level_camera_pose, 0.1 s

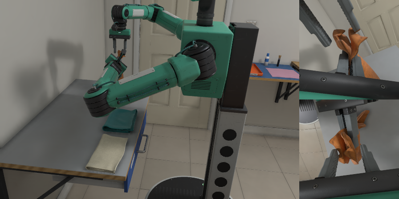R -149 385 1501, -1 100 0, -100 -1 4, 44. L -156 431 1499, 4 0 100, 77 64 -3, 4. Base. Camera 1523, 2 41 91, 100 -4 0
R463596625499600500400499504044 L461608625504500600577564497004 B500500500

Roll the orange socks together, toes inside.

R462591629500600500400500504054 L461608625504500600578563497000
